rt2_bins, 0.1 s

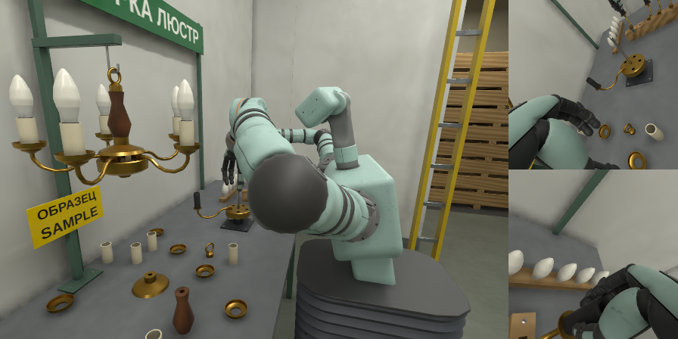R 515 -518 185, 1 0 -100, 72 -70 1, 17, tips 12 23 104, 20 51 106, 5 52 105. L 378 163 302, 0 0 -100, -71 70 0, 46, tips 13 -10 105, 20 -69 105, 5 -69 105. Base. Camera 170 772 498, 24 -94 -24, -97 -25 2

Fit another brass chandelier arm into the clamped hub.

0 136 144 129 129 128 140 250 128 128 128 128 128 128 128 128 128 128 128 128 128 128 128 108 128 128 128 128 128 128 128 128 128 128 128 128
